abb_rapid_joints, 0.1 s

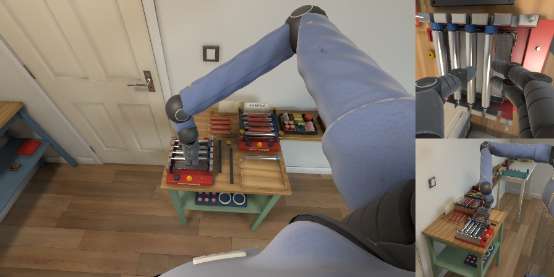R joints 90 29 -118 121 -72 -29 24, 627 -131 114, 25 -11 -96, -89 36 -27, 23, tips 0 -26 176, 15 20 178, -15 20 178. Torso joints 877. Base. Head -19 51. Camera 131 -29 867, 59 -21 -78, -33 -94 0
MoveAbsJ [89.9,28.7,-118.3,120.8,-72.1,-29.0,23.8], vmax, fine, tool0;
g_MoveTo 23.1;
Set_thumb [0.0,-25.9,175.9];
Set_index [15.2,19.6,177.9];
Set_middle [-15.2,19.7,178.1];
Set_torso [876.7];
Set_base [0.0,0.0,0.0];
Set_head [-19.1,50.8];

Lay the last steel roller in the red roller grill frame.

MoveAbsJ [92.7,33.9,-119.7,124.6,-71.3,-28.5,21.5], vmax, fine, tool0;
g_MoveTo 24.0;
Set_thumb [0.0,-24.0,176.7];
Set_index [15.2,22.9,177.9];
Set_middle [-15.2,22.2,178.1];
Set_torso [867.1];
Set_base [0.0,0.1,0.0];
